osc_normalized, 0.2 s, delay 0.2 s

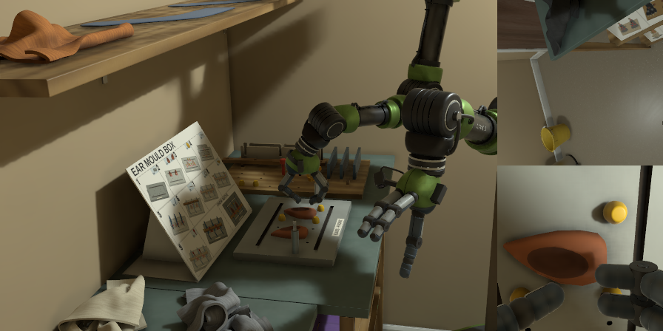R 544 -143 60, -4 4 -100, -85 52 5, 21, tips 0 -20 129, 12 19 131, -12 19 131. L 683 498 234, 66 30 -69, -63 -29 -72, 126, tips 0 75 145, 12 -74 147, -12 -74 147. Base. Camera 1176 1286 690, -30 -90 -31, -94 33 -5

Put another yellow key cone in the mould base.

[0.032, -0.278, 0.003, -0.015, -0.004, -0.174, 0.66, 0.000, 0.000, 0.000, 0.000, 0.000, 0.000, 0.000, 0.000, 0.000, 0.000, -0.002, 0.001, 0.000, 0.000, 0.000, -1.00, 0.000, 0.000, 0.000, 0.000, 0.000, 0.000, 0.000, 0.000, 0.000, 0.000, 0.000, 0.000]
